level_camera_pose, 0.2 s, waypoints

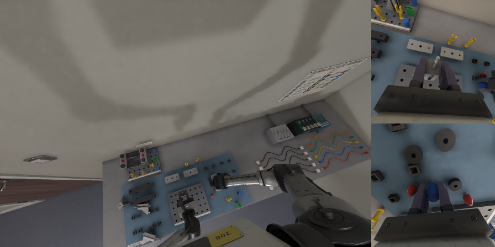R 204 966 2, 1 100 0, 28 -1 -96, 23. L -14 845 -66, -28 59 75, 94 0 35, 30. Base. Camera 1009, 0 90 43, 100 0 0
R551741250501600500528499404023 L496711234472559575594500535030 B500500500

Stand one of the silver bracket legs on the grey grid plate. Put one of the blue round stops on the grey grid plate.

R551741250501600500528499404000 L507713236474549583596499530000
